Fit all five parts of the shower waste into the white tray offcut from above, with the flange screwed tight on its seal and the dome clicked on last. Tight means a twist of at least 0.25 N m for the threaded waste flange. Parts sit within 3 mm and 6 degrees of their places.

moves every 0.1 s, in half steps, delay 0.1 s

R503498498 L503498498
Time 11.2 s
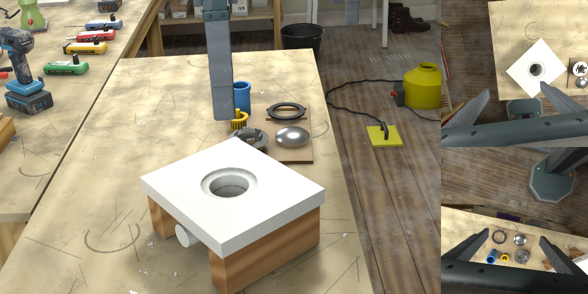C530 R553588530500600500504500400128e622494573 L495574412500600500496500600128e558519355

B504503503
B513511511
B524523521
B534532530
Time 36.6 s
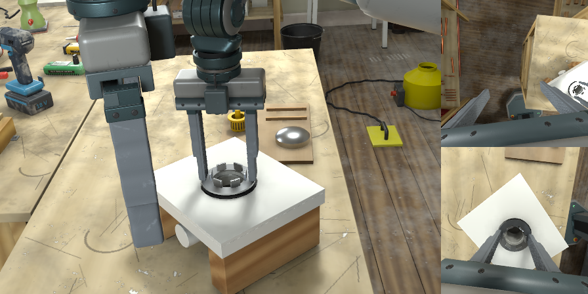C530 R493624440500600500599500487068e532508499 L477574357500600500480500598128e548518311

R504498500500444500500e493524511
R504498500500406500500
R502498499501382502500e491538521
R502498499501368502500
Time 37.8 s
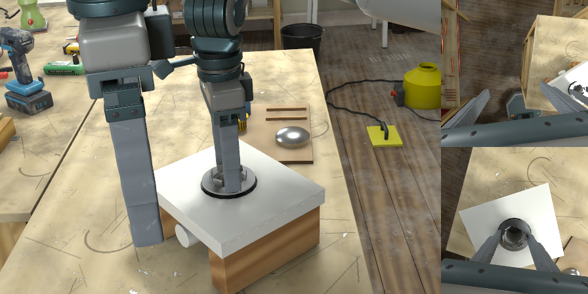C530 R493624440500600501461500592068e530521508 L477574357500600500480500598128e548518311

R503498498500360500500e495530512
R502498499500360500500
R502498499500360500500e495526507
R502496499500360500500
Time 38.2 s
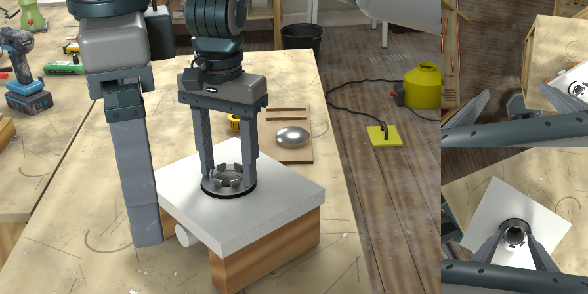C530 R493624440500600501409500542068e529524510 L477574357500600500480500598128e548518311

R503498498499360498500
R503498498500360500500
R503498498500360500500
R503498498500358500500
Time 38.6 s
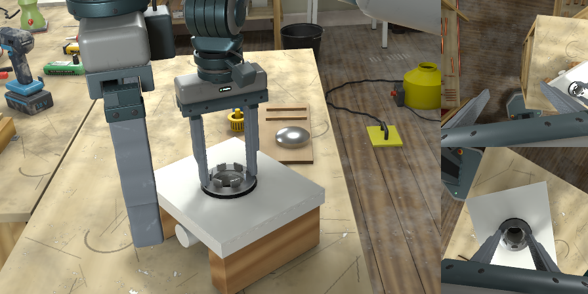C530 R493624440500600500408500462068e529526511 L477574357500600500480500598128e548518311

R502498499500358500500
R502498499500360500500
R502498499500360500500e497500495
R503498498500360500500
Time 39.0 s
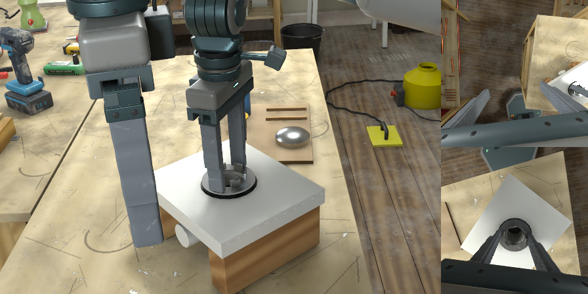C530 R493624440500600500466500406068e529528512 L477574357500600500480500598128e548518311

R503498498500368500500
R503498498500406500500
R502498499501450502500
hold
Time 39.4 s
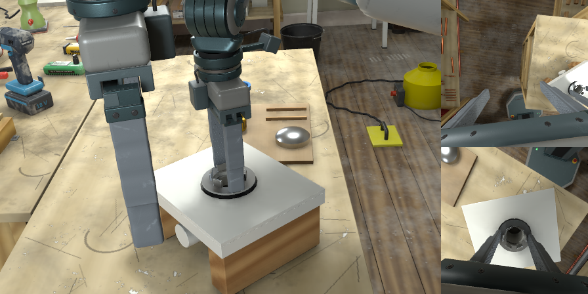C530 R493624440500600500536500407068e529528512 L477574357500600500480500598128e548518311

hold
R503496498500500500500
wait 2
R502498499500500500480
hold
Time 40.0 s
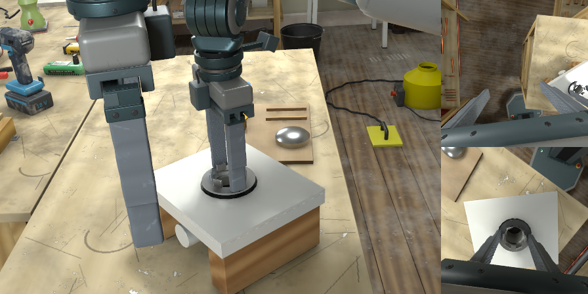C530 R493624440500600500538500408068e529527512 L477574357500600500480500598128e548518311

hold
hold
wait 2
R502498499500526500500e498472480
R502498499500556500500
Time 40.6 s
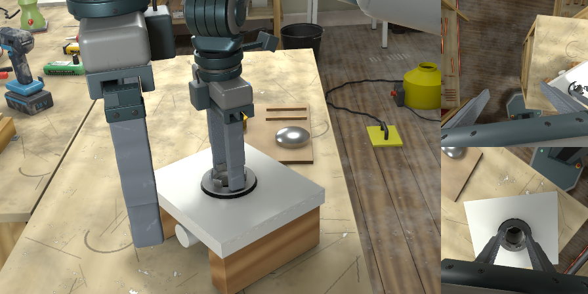C530 R493624440500600500538500407058e530526511 L477574357500600500480500598128e548518311

R502498499500594500500
R502500499500618500500
R502500499500632500500
R502500499500638500500e499476478
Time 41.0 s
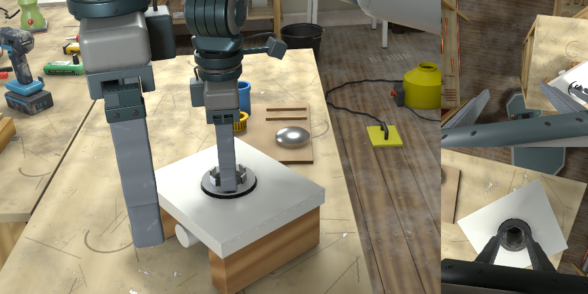C530 R493624439500600500494500400058e530521509 L477574357500600500480500598128e548518311

R502500499500638500500
R502500499500636500500e497494488
R502500499500636500500
R502500499500636500500e497492486
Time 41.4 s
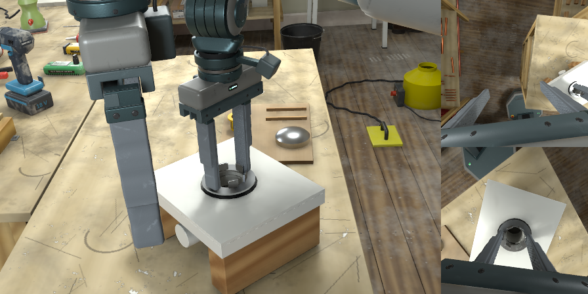C530 R493624439500600500423500436058e530517506 L477574357500600500480500598128e548518311

R503500501500638500500
R503500501500638500500
R503500501500640500500e498476473
R503500501500640500500
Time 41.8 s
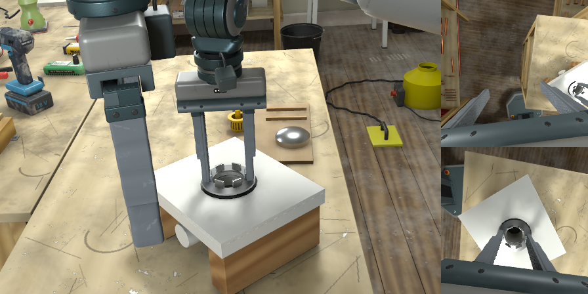C530 R493624439500600500401500512058e531513503 L477574357500600500480500598128e548518311

R503500501500640500500e498478473
R503500501500638500500e498488480
R503500501500638500500e497498490
R503500501500638500500e497504495
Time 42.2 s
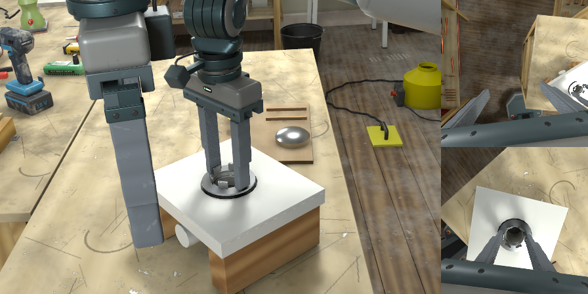C530 R493624439500600500450500587058e531508499 L477574357500600500480500598128e548518311

R503500501500640500500e495506496
R503500501500640500500e496506498
R503500501500640500500e495506499
R503500501500640500500e496504498
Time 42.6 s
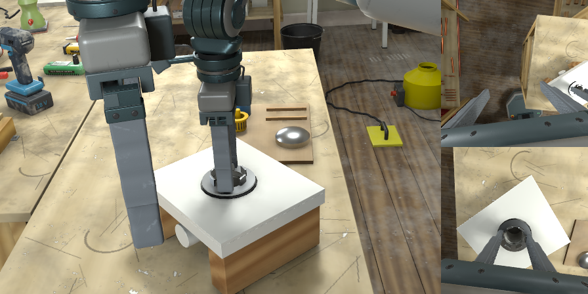C530 R493624440500600500520500598058e531508499 L477574357500600500480500598128e548518311

R503500501500638500500e496506498
R503500501500638500500e496506498
R503500501500638500500e496506500
R503500501500634500500e495506499
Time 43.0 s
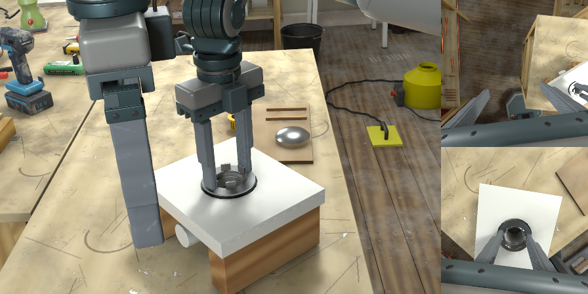C530 R493624440500600500585500552058e531508499 L477574357500600500480500598128e548518311

R502498499500598500500
R502498499500554500500
hold
hold
